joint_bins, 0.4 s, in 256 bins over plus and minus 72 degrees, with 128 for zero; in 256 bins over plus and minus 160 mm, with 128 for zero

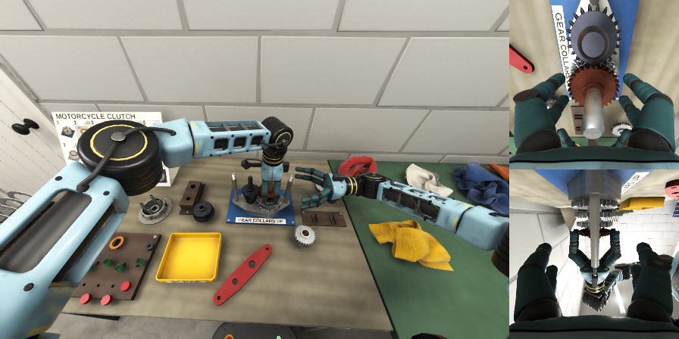R joints 63 62 -90 82 -3 64 -26, 490 -175 120, 8 99 -9, -100 8 0, 112, tips 19 -66 131, 19 66 131, -19 66 131, -19 -66 131. L joints 101 -5 -110 63 -70 77 59, 497 -70 105, 0 0 -100, 100 -9 0, 79, tips 19 47 131, 19 -47 131, -19 -48 131, -19 47 131. Torso joints 717. Base. Head -2 45. Camera 136 -6 560, 71 -3 -70, -4 -100 0

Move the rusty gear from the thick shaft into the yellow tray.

128 128 128 128 128 128 128 254 128 128 128 128 128 128 128 128 128 128 128 128 128 128 128 128 128 128 128 156 128 123 128 128 132 128 128 132 128 128 124 128 128 128 128 128 128 128
